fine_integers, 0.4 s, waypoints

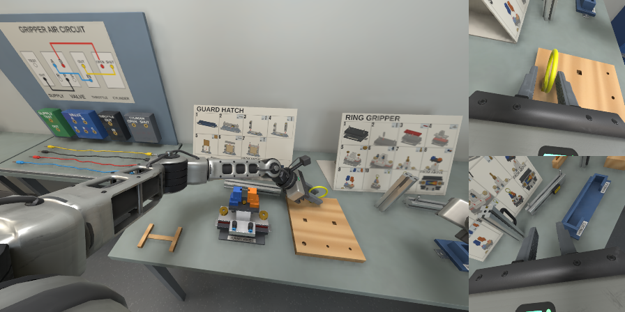R 500 -388 159, 68 -45 -58, -55 -84 0, 32. L 546 -97 53, 23 -82 -53, -96 -27 0, 32. Base. Head 22 38. Camera 120 33 495, 73 30 -61, 38 -92 0
50007,-38756,15889,24692,-7365,12767,3207,54551,-9730,5286,18570,-14060,10304,3220,0,0,0,3924,6584

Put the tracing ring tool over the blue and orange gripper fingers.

50010,-38750,15892,24692,-7364,12769,3207,54526,-9757,4786,18512,-14099,10270,3220,8,8,1,3921,6585
